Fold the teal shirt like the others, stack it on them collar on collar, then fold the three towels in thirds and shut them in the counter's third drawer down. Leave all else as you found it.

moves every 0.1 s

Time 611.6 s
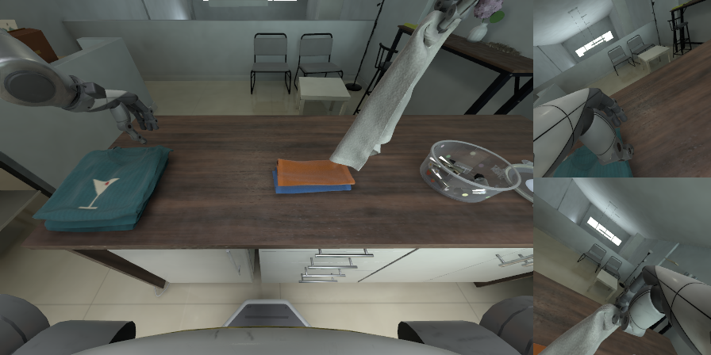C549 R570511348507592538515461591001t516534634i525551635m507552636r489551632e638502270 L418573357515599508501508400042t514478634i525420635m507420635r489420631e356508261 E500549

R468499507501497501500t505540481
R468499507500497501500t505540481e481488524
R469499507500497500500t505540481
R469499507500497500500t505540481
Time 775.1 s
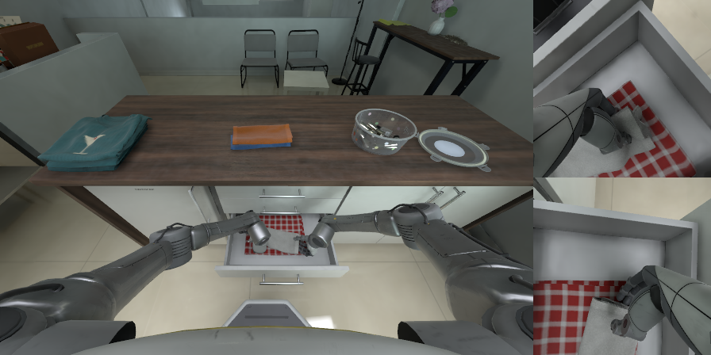C549 R543730340438568540557574463036t514525634i524577635m506577635r489577631e601609304 L489732348500568573500427568000t517461634i525445636m502446636r488449631e432628297 E500549

R513497500498493496500 Lt506458478
R513497500498493495500 Lt506458478
R513497499498493495500 Lt506458478
R514496499498494495500 Lt506458478
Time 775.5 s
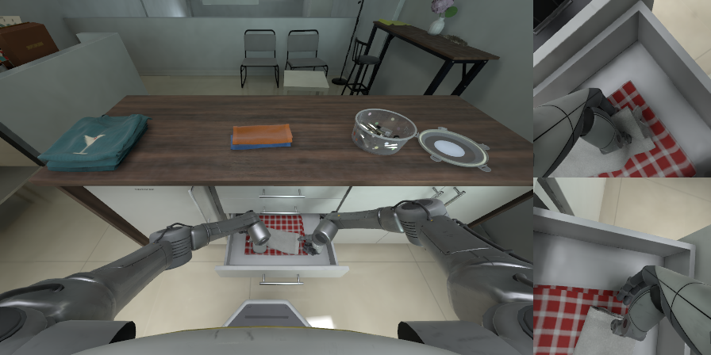C549 R549729340439573532565569467036t514525634i524577635m506577635r489577631e602606305 L489732348500568573500427568000t517461634i525445636m502446636r488449631e432628297 E500549

R514496500498494495500 Lt506458478
R512497500497494496500 Lt506458478
R507498500498496498500 Lt506458478
Lt506458478
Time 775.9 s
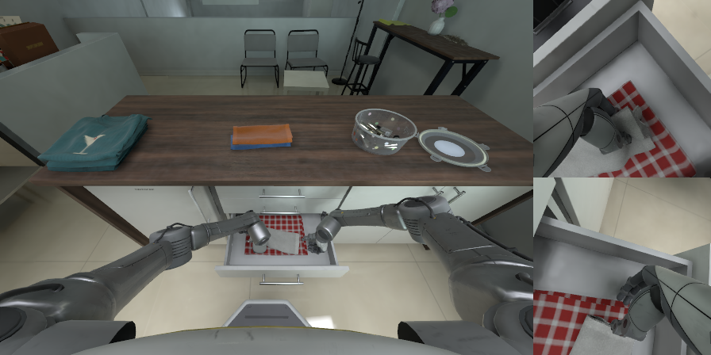C549 R553729340440576525570565470036t514525634i524577635m506577635r489577631e604604306 L489732347500568573500427568000t517461634i525445636m502446636r488449631e432628297 E500549

Lt506458478
Lt506458478
Lt506458478
Lt506458478
R499500499 Lt506458478
Lt506458477
R499499499 Lt506458477
Lt506458478
Lt506458478
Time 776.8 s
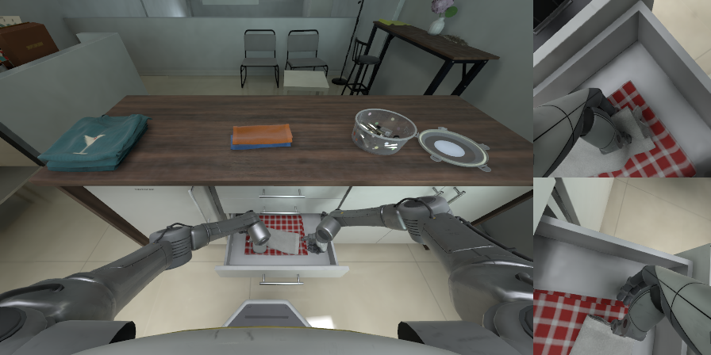C549 R553729340440576525570565470036t514525634i524577635m506577635r489577631e603604306 L489732348500568573500427568000t517461634i525445636m502446636r488449631e432628297 E500549

Lt506458478
R499496499 Lt505462481i494522489m504512493r500497501
R500491499 L499498499t502481492i498506496m504499497r500487502
R500487499501500501500 Lt499505499i500486499m502484499r500479501
R500485498 L499498499t497515500i499480499m499481499
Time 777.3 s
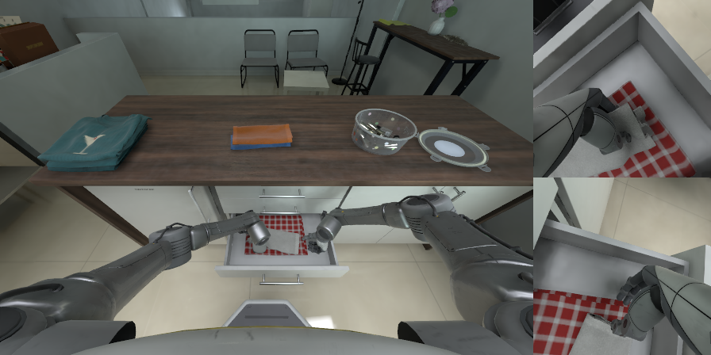C549 R553726340440576526570565470036t514525634i524577635m506577635r489577631e605602306 L488731347500568573500427568004t517460633i526440636m506439636r488437633e432628297 E500549

R500485499501500501500 L499497499t497519501i499480499m500483499r500492498
R500486499 Lt498513501i499488500m500490500r500493499
R500486498500500501500 L498498499t499504500i500497500m500497500
R500486498500499502500 L498498499t500499500i500502500
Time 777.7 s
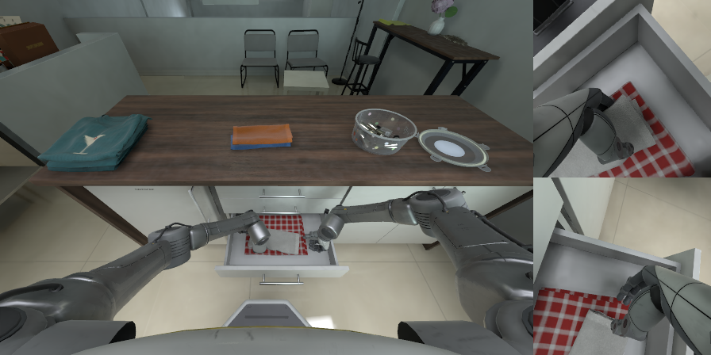C549 R553721339439575526569566471036t514525634i524577635m506577635r489577631e609598307 L488731347500568573500427568039t514477634i525421635m506422635r488424631e431627297 E500549

R501486499
R500486499501500501500 L499497499
R499486498501500502500 L496497498
R499487498501500503500 L491498497
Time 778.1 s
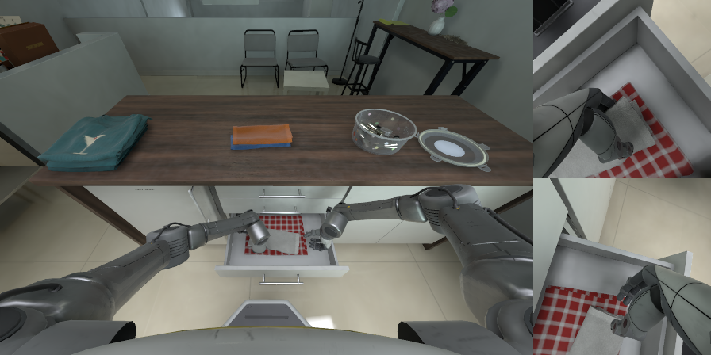C549 R553716339438573527568568471036t514525634i524577635m506577635r489577631e612594307 L488730347500568573500427568036t514475634i525423635m506423635r488423631e430627297 E500549

R498488498501500503500 L488499496499500500500
R498488499501500503500 L487499497498500500500
R498488499502500503500 L486499497
R498487498502500503500 L486499497499500500500
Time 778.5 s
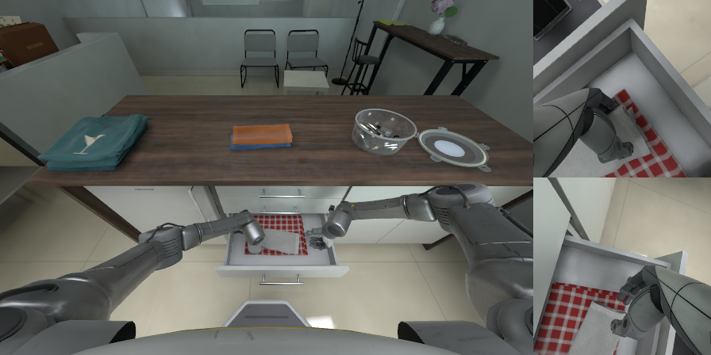C549 R553711339434570528564571472036t514525634i524577635m506577635r489577631e616591306 L483730346499569572500428569036t514475634i525423635m506423635r488423631e425627297 E500549

R499487498501500503500 L487499496499500500500
R498488499501500503500 L487499497499500500500
R499488499502500503500e505492500 L486499496498500500500
R498488498502500503500 L485499497
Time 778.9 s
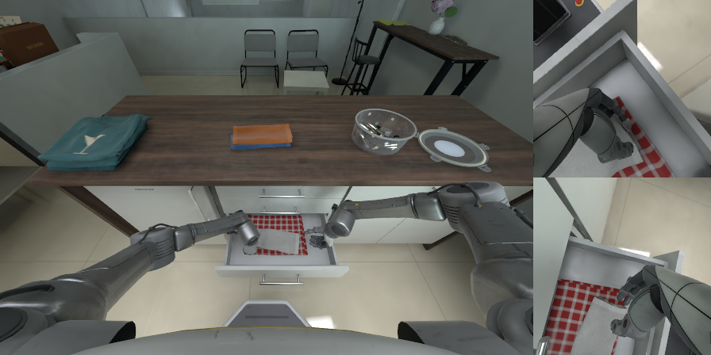C549 R552706339432567529561575474036t514525634i524577635m506577635r489577631e619588305 L477730345499571571500429571036t514475634i525423635m506423635r488423631e420626296 E500549

R498487497501500503500 L486498497498500499500
R498488497501500504500 L486498496498500499500
R498488498501500504500 L486498496498500500500
R498488497501500503500 L486498497498500500500
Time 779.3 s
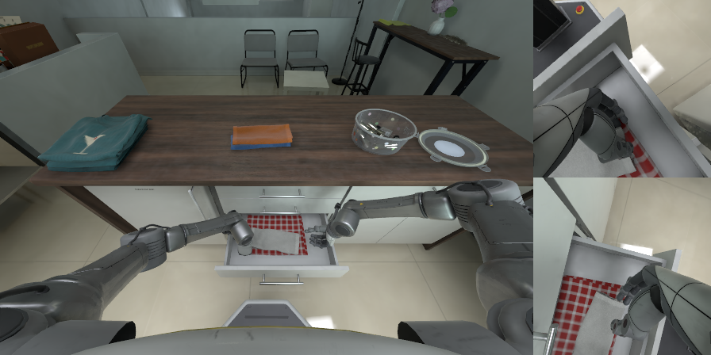C549 R551700338428562531557578475036t514525634i524577635m506577635r489577631e622585303 L471730343500573568500432573036t514475634i525424635m506423635r488423631e415625295 E500549

R499487498502500503500 L486498498498500500500
R498488497502499503500 L486498497498500500500
R499491497501500502500 L489498497
L494498498
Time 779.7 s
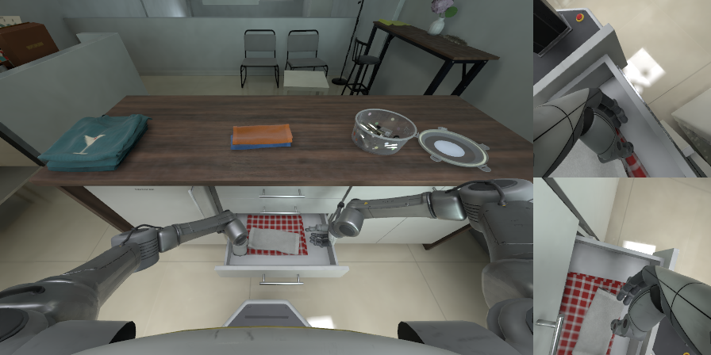C549 R551695338426559532554581477036t514525634i524577635m506577635r489577631e625582302 L465729342500575566500434575036t514475634i525424635m506423635r488423631e410624294 E500549

R499498499500500501500
hold
hold
hold
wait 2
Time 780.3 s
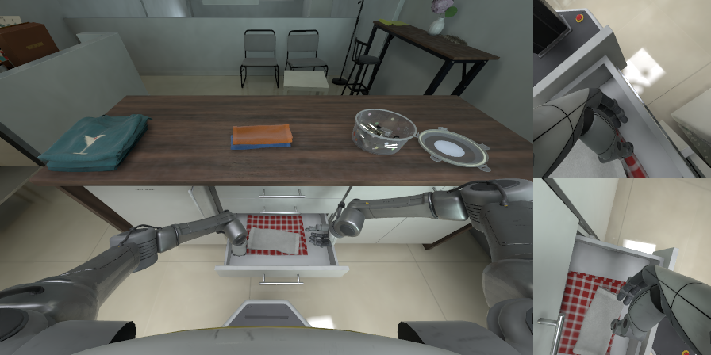C549 R551695338425558532553581477036t514525634i524577635m506577635r489577631e625582302 L465729342500575566500434575036t514475634i525424635m506423635r488423631e410624294 E500549

R498487498500498498500 L497497500t499503500i500496500m500497500r500496500
R497474497499497497500 L494494500t499507500i500493500m500493500r500493500
R496468497499497497500 L493492500t498510500i500490500m500490500r500490500
R495468497499496496500 L494490499t498511500i500490500m500489500r500490500
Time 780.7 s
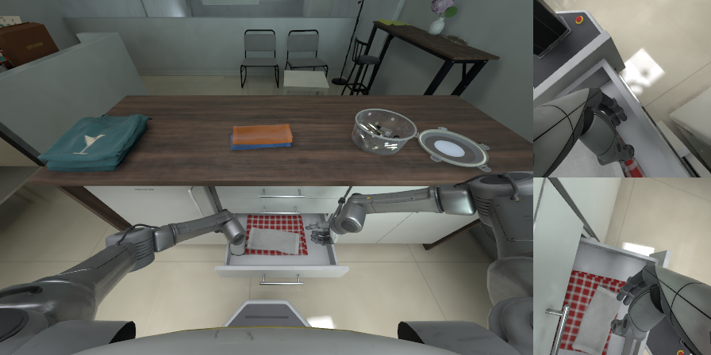C549 R550687337426561529557579478036t514525634i524577635m506577635r489577631e627576302 L463727342500575566500434575049t513482634i525417635m506416635r488416631e407623294 E500549

R494465498499493494500e498473512 L496482498502501500500t498511500i500489500m500490500r500489500
R492462498498490492500 L498474498503503500500t498511499i500489500m500490500r500489500
R491460498498488490500 L499470497504504500500t498511499i500489500m500489500r500489500
R490460497498488490500 L499469497504503500500t498510500i500490500m500490500r500490500
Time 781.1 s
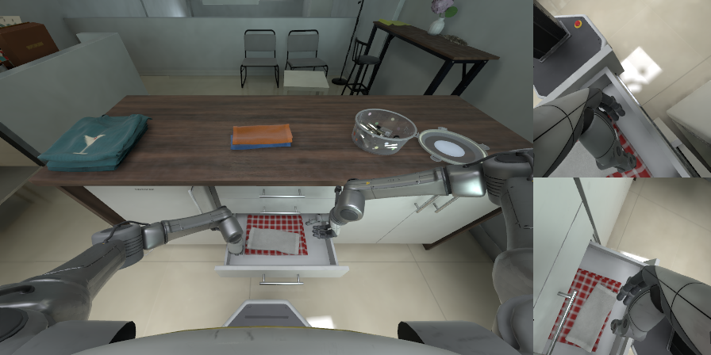C549 R548672336430569519568572484036t514525634i524577635m506577635r489577631e626564308 L462718341502572569503431572076t511495634i525402635m506403635r488402632e400619295 E500549

R490459498498488490500 L499469497505503500500i500494500
R490459498498488490500 L499469497505503500500
R490460498498487490500 L499470497504503500500
R489461498498487490500e482471517 L499470497504504499500
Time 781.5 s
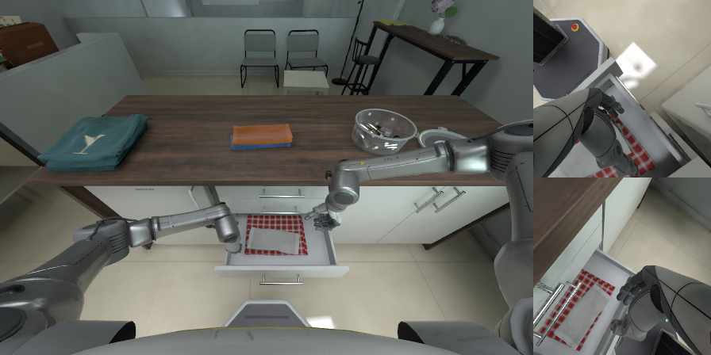C549 R545656334439579505579561496036t514525634i524577635m506577635r489577631e621552313 L462704340506568573505426568089t510502634i525397635m506397635r488396632e393614295 E500549

R488466502500487490500 L496470498505505499500
R485472505502486490500 L492471498505506499500e481482503
R484475506503485490500 L491472498505507499500
R484475506504485491500 L491472498505508499500
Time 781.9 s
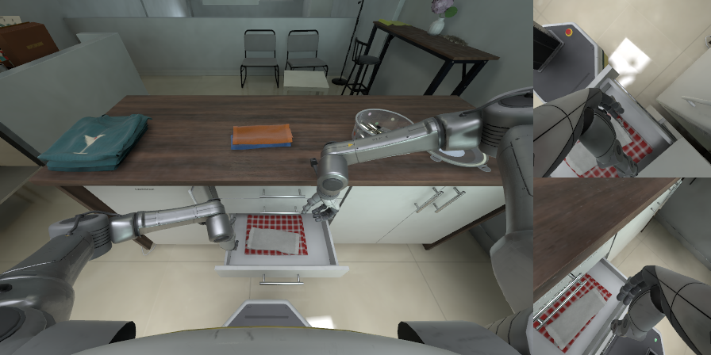C549 R540643336452587496586549513036t514525634i524577635m506577635r489577631e612542320 L460692340513562577510422562089t510502634i525397635m506397635r488396632e385607295 E500549

R484475506504486491500 L491471499505508498500
R484475506504486491500 L491472498505508498500
R484475506503485491500 L492472498505508499500
R485476506503485491500e470478511 L492472498504508499500
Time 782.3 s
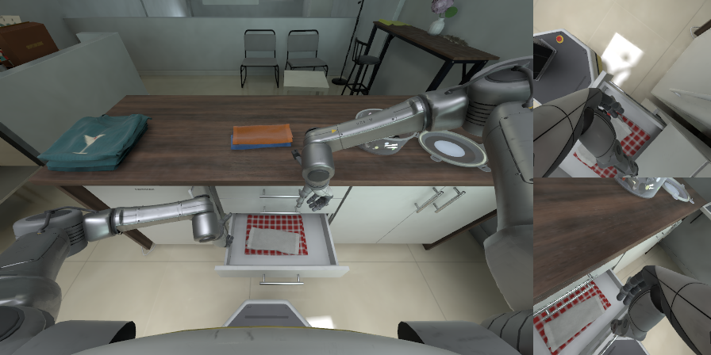C549 R534633339465593492587536535036t514525634i524577635m506577635r489577631e602534326 L457680339524556579515417554089t510502634i525397635m506397635r488396632e377598294 E500549

R485476506504486491500e472478509 L492472499504507499500
R485476506504486491500e473480507 L491472499505507498500
R485476506504485490500 L491472499505508498500
R485475506504485490500 L492471499505508499500e484473496
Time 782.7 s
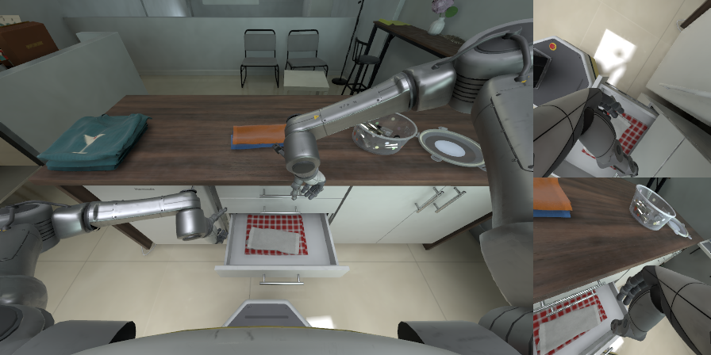C549 R529624341478597491582524552036t514525634i524577635m506577635r489577631e590524329 L454669339533551579518414548089t510502634i525397635m506397635r488396632e369588291 E500549

R485475505504485491500 L492471498505508499500
R485477507504485492500 L492472499505508498500
R483486519506485494500 L491474500505509498500
R480494531507483496500 L491475501504511497500
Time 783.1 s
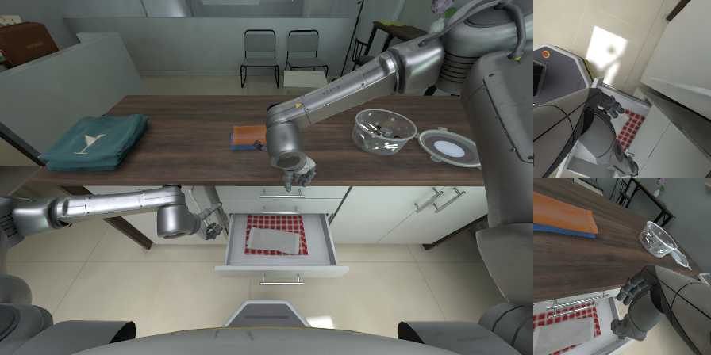C549 R522615347494600494569508572036t514525634i524577635m506577635r489577631e580517330 L450656339545544578522410538089t510502634i525397635m506397635r488396632e362578288 E500549

R479498538508482497500 L491476502504512497500
R479499539508482497500 L491476503504512496500
R480499538508482497500 L492476502504512496500
R479498538508482498500 L491475502504512496500e490467489
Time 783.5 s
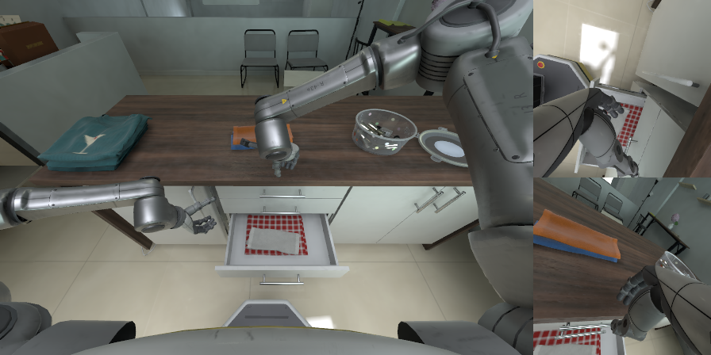C549 R513614363500600503547497588036t514525634i524577635m506577635r489577631e573517331 L447646340560537571523407530089t510502634i525397635m506397635r488396632e356564282 E500549

R479498538509482498500 L491475501504512497500e492465491
R480499538509482498500 L492475502504512496500
R480499538508482498500 L492476502504512496500
R479498538508482498500 L492476502504512496500
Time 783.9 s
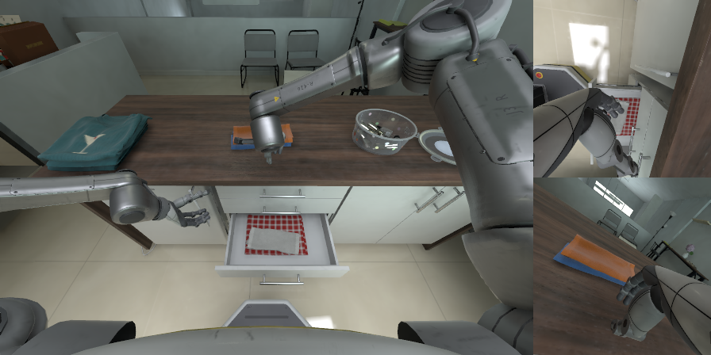C549 R504614380502599514523486596036t514525634i524577635m506577635r489577631e568519332 L443635340573530561522405521089t510502634i525397635m506397635r488396632e353550277 E500549

R479498538509482498500 L492475502504512496500
R482499536508483498500 L492477503504511497500
R489500522505489499500 L496485502504507498500
R497500508
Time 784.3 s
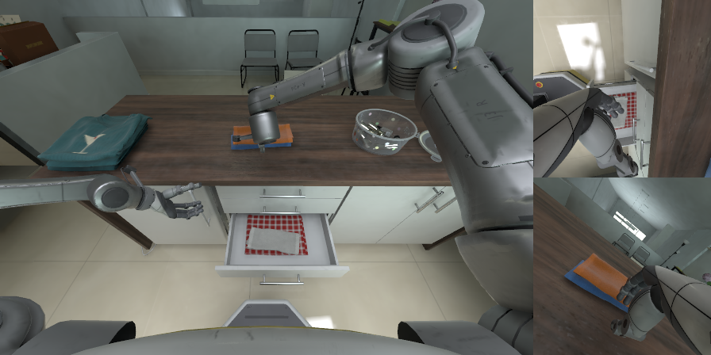C549 R496613395502597524500476597036t514525634i524577635m506577635r489577631e564521334 L440626342582525552521403513089t510502634i525397635m506397635r488396632e351544271 E500549

L502499498501501499500
hold
hold
R501499499
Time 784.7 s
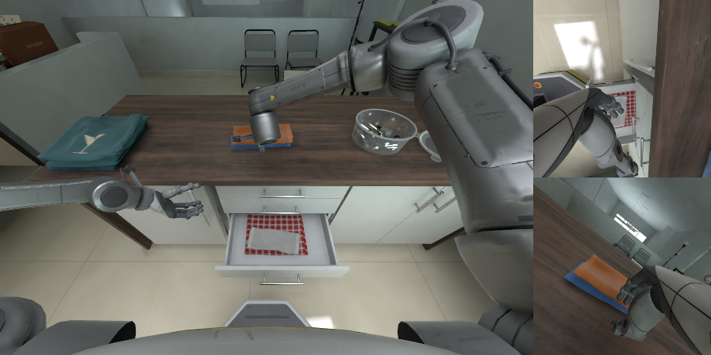C549 R496614395501597524500476597036t514525634i524577635m506577635r489577631e564522334 L440626341583523551520403512089t510502634i525397635m506397635r488396632e350544271 E500549

hold
R502499499 L503499499
R503499499 L503499498
L503499498
hold
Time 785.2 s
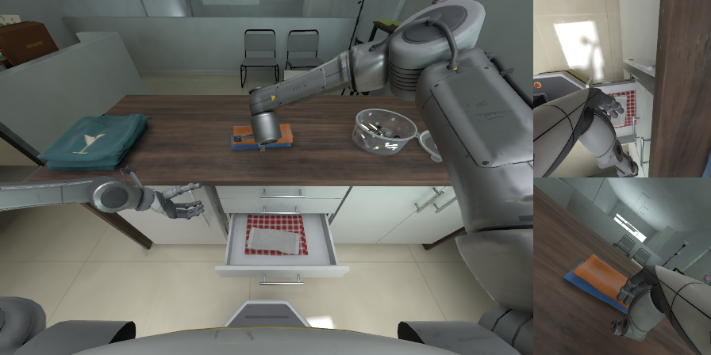C549 R496613395501597525500475597036t514525634i524577635m506577635r489577631e565522334 L441626341583523551520403512089t510502634i525397635m506397635r488396632e350544271 E500549

hold
hold
R500501511502500501500t499496500i500504500m500504500r500504500 L501499499
R500503523503500501500t499493500i500507500m500507500r500508500
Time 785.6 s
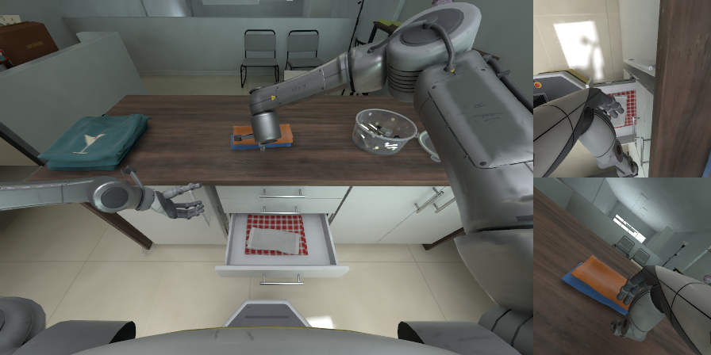C549 R496614399500597526500474597040t514523634i524579635m507579635r489579631e565522334 L441626341583523551520403512089t510502634i525397635m506397635r488396632e350544271 E500549

R500504529503500500500t498490500i500510500m500510500r500510500
R499504529504500500500t498490500i500510500m500510500r500510500
R499504529504500500500
R500504527504500500500
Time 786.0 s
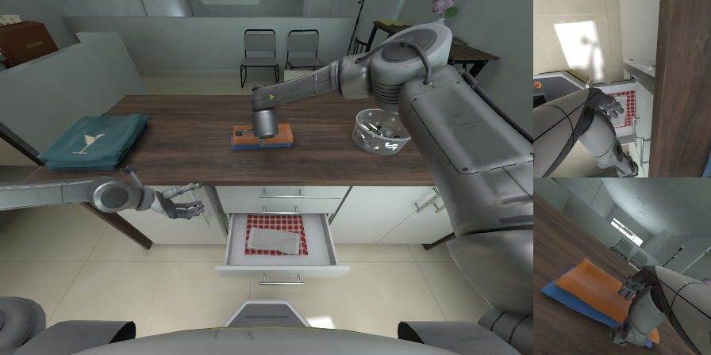C549 R495616411501595530500470595061t512512634i525590635m507590635r489590631e561528335 L441626341583523551520403512089t510502634i525397635m506397635r488396632e350544271 E500549

R500506517
R500509506
R501510500
R501510499
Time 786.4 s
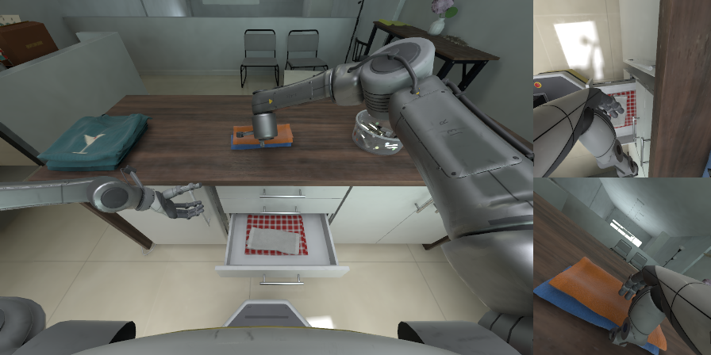C549 R495620415501595531500469595062t512512634i525590635m507590635r489591631e559533336 L441626341583523551520403512089t510502634i525397635m506397635r488396632e350544271 E500549

R501511500
R501511500
R501511500
R501510500
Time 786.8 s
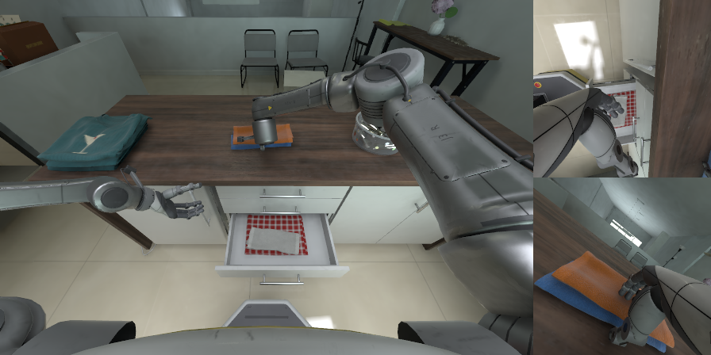C549 R495625415500595531500469595062t512512634i525590635m507590635r489591631e558536336 L441626341583523551520403512089t510502634i525397635m506397635r488396632e350544271 E500549

hold
hold
hold
R501503501t500503500i500498500m500498500r500498500
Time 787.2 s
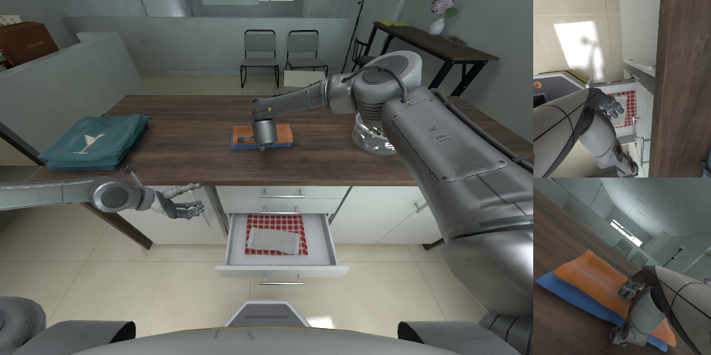C549 R495626415500595531500469595062t512512634i524590635m507590635r489591631e558537337 L441626341583523551520403512089t510502634i525397635m506397635r488396632e350544271 E500549

R501504503t501507500i500495500m500495500r500495500
R501504504502500500500t502510500i500492500m500492500r500492500e494505500
R502504504504500500500t502512500i500490500m500490500r500490500e494504500
R501503503505500500500t501509500i500489500m500489500r500489500
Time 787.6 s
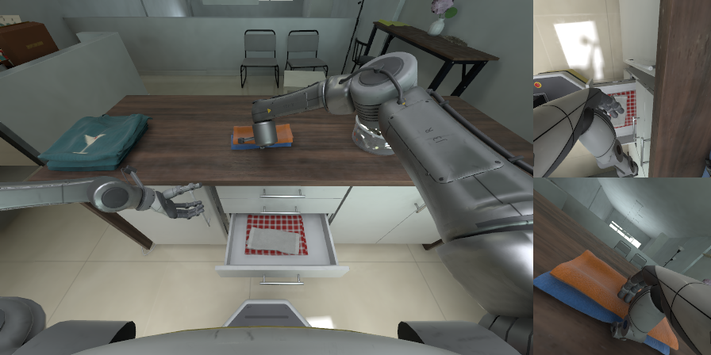C549 R495627417500594534500466594042t514523634i524582635m507582635r489581632e556538337 L441627341583523551520403512089t510502634i525397635m506397635r488396632e351545271 E500549

R501503501506500500500t500507499i500495499m500497499r500495500
R501502500506500500500t502521495i499487497m500493498r500495500
R501502501506500500500t503535488i499479495m500489497r500496500
R501501502505500500500t503533487i499479494m499488497
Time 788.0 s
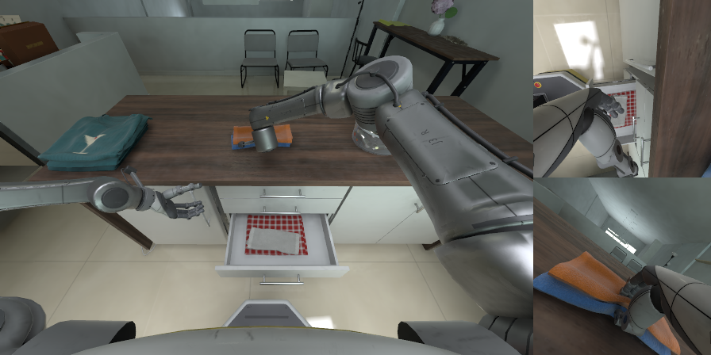C549 R495627419500591542500458591013t518544629i524571634m507574634r489575632e555539337 L441627341583523551520403512089t510502634i525397635m506397635r488396632e350545271 E500549

R501501501505500500500t501518493i499485496m499490498r500494500
Rt496479506i500504502m500501502r500500499
Rt495474506i500505502
Rt495474505i501506502r500503499
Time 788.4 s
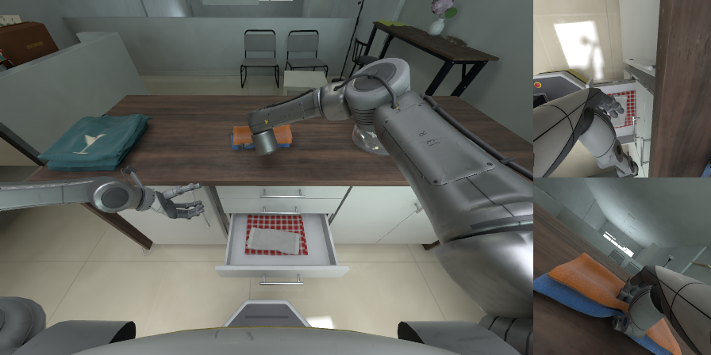C549 R495627419500589545500455589028t515529634i524574636m507574635r489575631e555540337 L441627341583523551520403512089t510502634i525397635m506397635r488396632e350545271 E500549

Rt497483502i501505501m500502501
hold
Rt498486501r500500501
Rt498490501i500499500m500499500r500501501
R502504499502500500500t500502500i500493499m500495499r500497500
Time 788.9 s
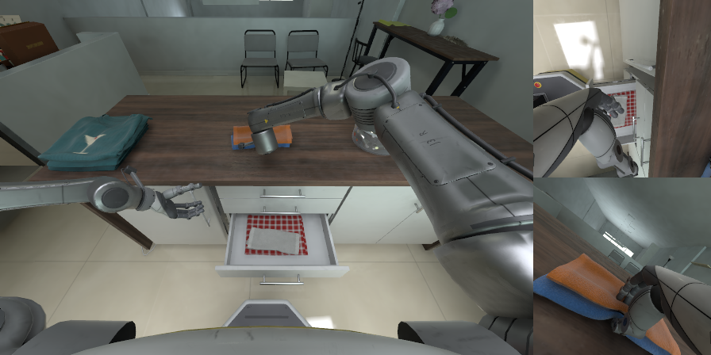C549 R495626419500589545500455589033t515527635i525577636m507575636r489576631e555540337 L441627341583523551520403512089t510502634i525397635m506397635r488396632e350545271 E500549

R502503499504500500500t501505500i500492499m500494499r500495500
R502503499506500500500i500492500m500494500r500495500
R501502500507500500500t501505500i500494500m500494500r500495500
R501501499507500500500t501504500i499493500m500494500r500495500
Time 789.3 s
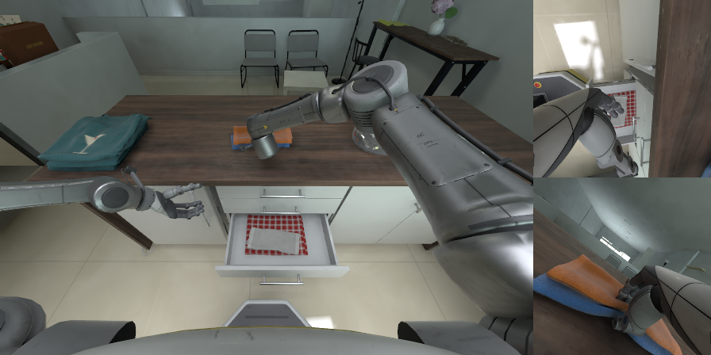C549 R495626420500586551500449586022t515531635i525569636m507570636r489571632e554541337 L441627341583523551520403512089t510502634i525397635m506397635r488396632e350545271 E500549

R501501499508500500500t501505500i499492499m500493499r500494500
R501501499506500500500t501506500i500491499m500493499r500494500
Rt500502500i500491499m500492499r500494500
Rt500501499i500491499m500492499r500494499
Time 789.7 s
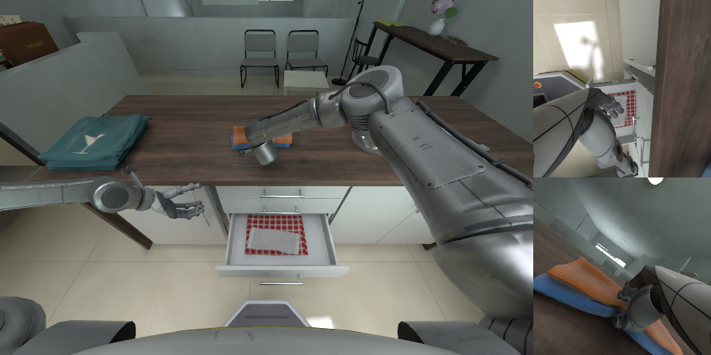C549 R495626420500582558500442582017t516533635i526565637m507566637r489566632e554543337 L441627341583523551520403512089t510502634i525397635m506397635r488396632e350545271 E500549

Ri499496499m500491499r500493499
R501501499t501511497i498493497m499495497r500491499
Rt503525492i497486494m499493495
Rt505539484i496478490m499489493
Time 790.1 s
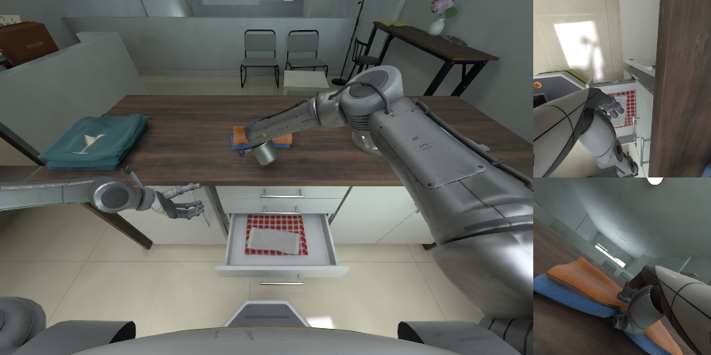C549 R495626420500581558500442581013t516534634i525562636m507563636r489559632e554543337 L441627341583523551520403512089t510502634i525397635m506397635r488396632e350545271 E500549

Rt506544479i495474488m499486493r500492496
Rt500505499i500494498m500497499r500496498
Rt502520493i498484494m500491496r500495498
Rt501507499i498493498m500496499r500497499
Rt503524492i497485494m499492496r500495498
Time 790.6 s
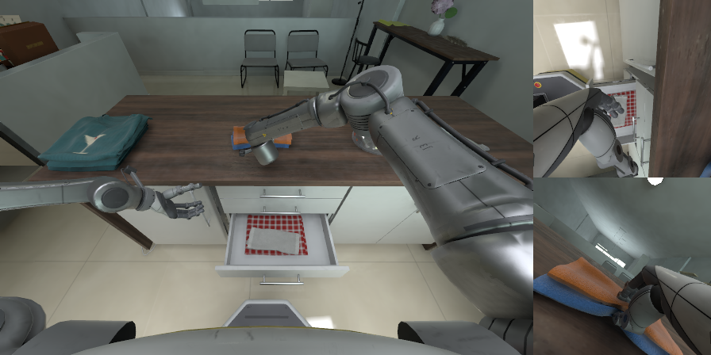C549 R495626420500581558500442581012t516535635i525562636m507563636r489559632e554543337 L441627341583523551520403512089t510502634i525397635m506397635r488396632e350545271 E500549

Rt505538483i496477489m499488494r500493497
Rt506543478i495473487m499486493r500492497
R502498496t502515495i499489496m500494497r500496498
R502496493t503529488i498481492m500490495r500494498
